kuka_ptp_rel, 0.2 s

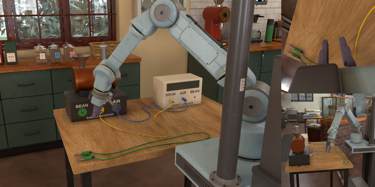R joints -41 43 5 97 -16 25 1, 493 420 901, 23 22 -95, 70 -71 1, 23. Torso joints 529. Camera -625 671 1344, 88 -36 -30, -38 -93 0

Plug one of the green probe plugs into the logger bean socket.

PTP_REL {A1 3.98, A2 -0.63, A3 8.28, A4 3.50, A5 -1.59, A6 -2.22, A7 -8.82}
